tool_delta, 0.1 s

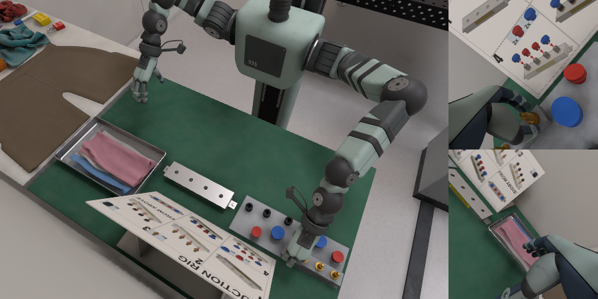R -236 626 608, 1 100 1, -50 1 -87, 81, tips 12 -11 103, 18 88 105, 4 90 105, -11 90 102. L 177 760 144, 0 100 0, 50 0 87, 28, tips 13 -19 104, 19 -60 106, 5 -60 105, -8 -34 56. Base. Camera 802, -1 85 52, 100 1 0

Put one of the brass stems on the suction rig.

R500500500t500500500i500501499m500500500r500500500 L500500500500500500493t500496500i500506500m500505500r500500500 B500500500
